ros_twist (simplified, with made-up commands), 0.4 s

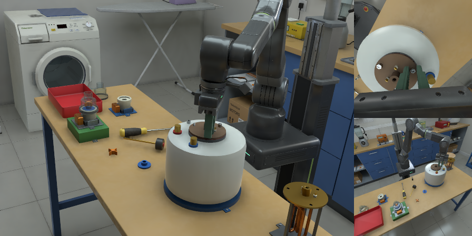R 501 306 214, 0 0 -100, 66 75 0, 16. Camera 1012 1150 698, -40 -82 -42, -91 42 5

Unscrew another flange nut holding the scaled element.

twist: {linear: {x: 0.000, y: 0.000, z: 0.000}, angular: {x: 0.00, y: 0.00, z: -1.88}}
gripper: {position: 0.000}
